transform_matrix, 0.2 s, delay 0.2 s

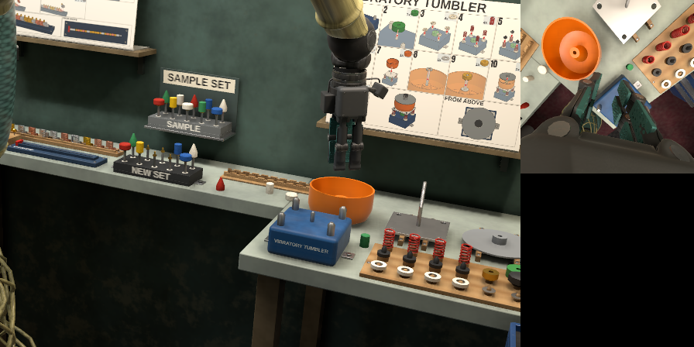R 738 -404 165, 10 4 -99, -31 -95 -6, 30. Camera -31 -1448 520, 47 83 -30, 88 -47 8
matrix: 0.947 -0.307 0.095 0.738 -0.311 -0.950 0.035 -0.404 0.080 -0.063 -0.995 0.165; gripper: 0.030

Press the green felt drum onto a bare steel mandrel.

matrix: 0.823 -0.567 0.033 0.764 -0.567 -0.823 0.004 -0.454 0.024 -0.022 -0.999 0.119
